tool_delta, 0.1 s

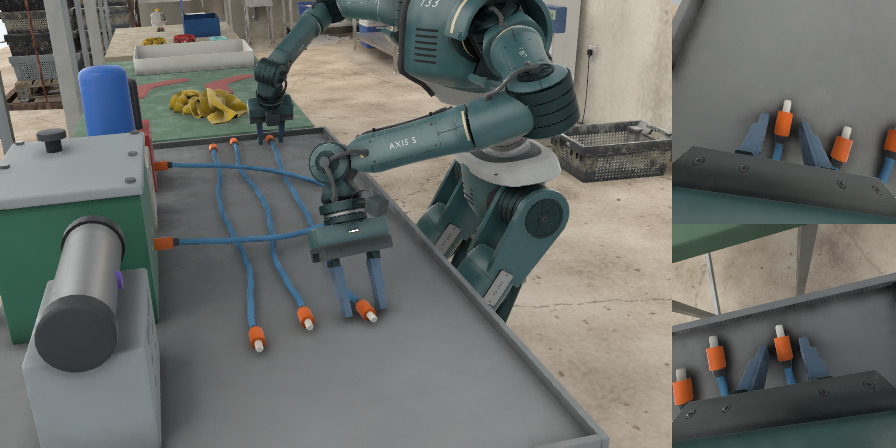R -191 502 1827, -10 90 43, 97 -1 23, 42. L 20 502 911, 17 90 -41, -93 1 -37, 42. Base. Camera 518, -1 38 92, 100 4 0

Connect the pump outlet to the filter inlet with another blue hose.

R500500500500500500460 L500500500500499499460 B500500500
